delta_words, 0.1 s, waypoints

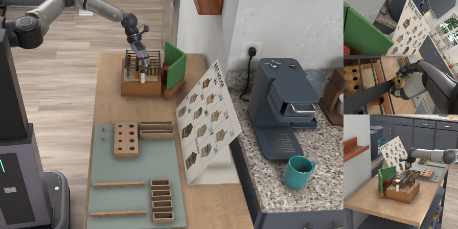R -69 922 1386, -1 100 1, 56 1 -83, 31, tips 13 18 104, 21 62 106, 5 62 105, -8 35 48. Base. Camera 1897, 4 65 76, 100 -6 0

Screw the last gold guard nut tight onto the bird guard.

R up 2 ccw 32 tipright 1 open 3t499498500i499501500m500502500r500499506 B500499501
